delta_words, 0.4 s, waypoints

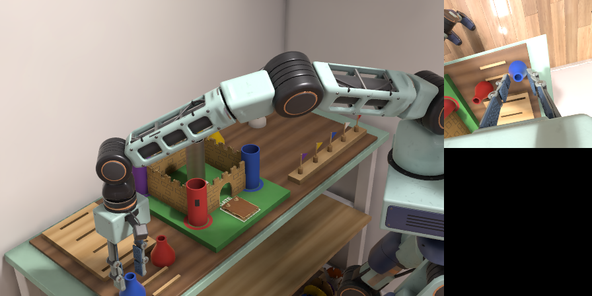R -210 906 946, 0 100 0, -66 0 -75, 44. Base. Camera 986, -1 54 84, 100 2 0

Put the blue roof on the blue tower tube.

R right 1 down 5 close 24
